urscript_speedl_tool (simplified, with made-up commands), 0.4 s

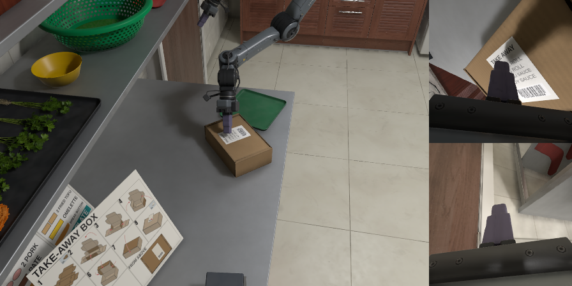R -123 968 2024, -56 82 -15, 34 6 -94, 0. L 0 1046 1233, -3 82 -57, 46 52 72, 0. Base. Camera 1155, -3 67 74, 100 5 0

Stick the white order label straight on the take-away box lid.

right: speedl(in_tool([0.000, 0.000, 0.000, 0.00, 0.00, 0.00]), a=5)
right: rq_move(255)
left: speedl(in_tool([0.019, 0.004, 0.035, 0.00, 0.00, 0.00]), a=5)
left: rq_move(255)
set_base([0.000, -0.001, 0.000])
